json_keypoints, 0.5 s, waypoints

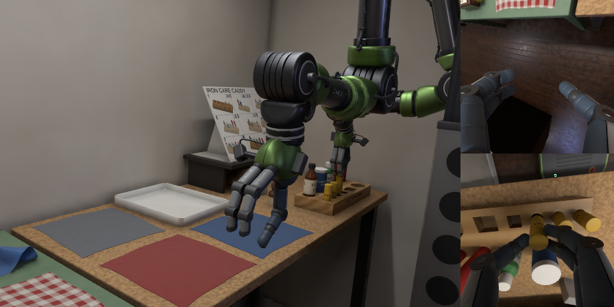R 284 -292 927, 0 1 -100, 2 100 1, 16, tips 0 -17 145, 12 16 146, -12 15 147. L 93 553 1002, 2 52 -86, -3 -86 -52, 60, tips 0 39 145, 12 -38 146, -12 -38 146. Base. Camera -210 1039 1226, 58 -79 -19, -80 -60 6
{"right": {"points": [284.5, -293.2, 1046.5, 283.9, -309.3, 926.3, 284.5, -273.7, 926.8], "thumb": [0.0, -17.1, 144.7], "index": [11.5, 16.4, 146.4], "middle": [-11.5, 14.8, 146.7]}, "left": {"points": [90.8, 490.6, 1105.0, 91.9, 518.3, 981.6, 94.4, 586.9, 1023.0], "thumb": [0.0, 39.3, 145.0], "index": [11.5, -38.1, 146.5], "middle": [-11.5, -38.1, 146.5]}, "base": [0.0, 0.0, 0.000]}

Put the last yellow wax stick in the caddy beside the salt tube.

{"right": {"points": [284.4, -292.7, 1035.5, 283.9, -301.3, 915.4, 284.3, -280.7, 915.7], "thumb": [0.0, -7.5, 141.1], "index": [11.5, 8.4, 143.6], "middle": [-11.5, 5.7, 143.7]}, "left": {"points": [90.9, 490.6, 1105.0, 92.0, 518.1, 981.4, 94.4, 587.1, 1023.1], "thumb": [0.0, 39.5, 145.0], "index": [11.5, -37.9, 146.5], "middle": [-11.5, -37.9, 146.5]}}
